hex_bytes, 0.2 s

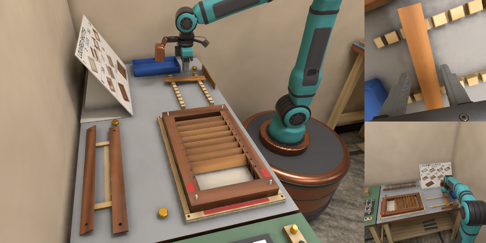R 23 547 1056, 2 100 1, 13 1 -99, 44. Camera 607, 1 62 78, 100 -2 0

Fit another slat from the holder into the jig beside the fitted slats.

8017FC805800800800999
